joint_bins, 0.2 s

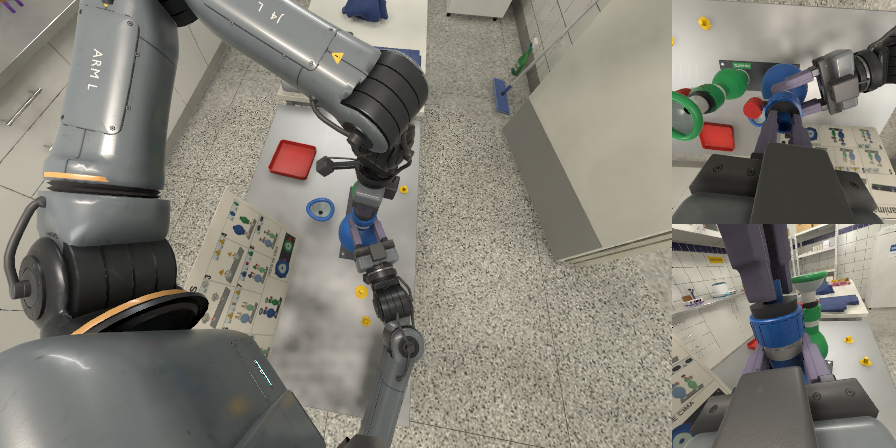R joints -5 -4 -29 105 -37 -14 3, 406 183 953, 43 90 0, 90 -43 0, 47. L joints 124 39 -117 123 -72 19 113, 406 183 1032, 0 0 -100, -85 -53 0, 21. Torso joints 398. Base. Head 49 67. Camera 198 44 1507, 25 29 -92, 76 -65 0

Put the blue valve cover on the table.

128 128 128 128 128 128 128 99 122 130 135 128 122 126 201 1 128 128 128 128 128 128
